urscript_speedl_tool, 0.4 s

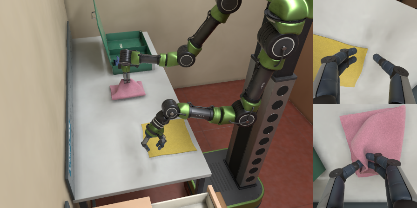R -184 1079 1511, -1 100 5, 19 5 -98, 0, tips 0 -6 141, 12 10 144, -12 10 145. L -7 1065 931, -5 100 -2, -92 -5 -40, 37, tips 0 28 146, 12 -27 147, -12 -27 147. Base. Camera 1953, 0 65 76, 100 -1 0

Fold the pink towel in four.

speedl(in_tool([-0.001, 0.028, -0.046, 0.31, 0.00, 0.00]), a=5) # right
rq_move(255) # right
set_thumb([0.000, 0.000, 0.000]) # right
set_index([0.000, 0.000, 0.000]) # right
set_middle([0.000, 0.000, 0.000]) # right
speedl(in_tool([0.000, 0.000, 0.000, 0.00, 0.00, 0.00]), a=5) # left
rq_move(180) # left
set_thumb([0.000, 0.000, 0.000]) # left
set_index([0.000, 0.000, 0.000]) # left
set_middle([0.000, 0.000, 0.000]) # left
set_base([0.000, 0.000, 0.000])
